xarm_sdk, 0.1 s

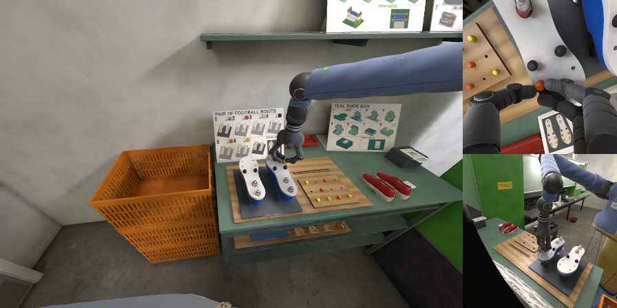R 752 -2 130, 0 0 -100, 4 100 0, 5, tips 0 -17 159, 15 16 161, -15 6 158. Base. Camera 137 28 638, 72 29 -64, 37 -93 0
arm.set_servo_cartesian([752.4, -2.1, 130.2, -179.9, -0.1, 177.9])
arm.set_gripper_position(30)
arm.move_thumb(0.0, -16.6, 158.9)
arm.move_index(15.2, 16.0, 160.8)
arm.move_middle(-15.2, 6.4, 158.5)
base.move(0.0, 0.0, 0.0)

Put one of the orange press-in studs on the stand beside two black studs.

arm.set_servo_cartesian([752.8, -1.7, 128.8, -179.9, -0.1, 178.0])
arm.set_gripper_position(23)
arm.move_thumb(0.0, -17.1, 158.9)
arm.move_index(15.2, 16.5, 160.8)
arm.move_middle(-15.2, 7.0, 158.6)
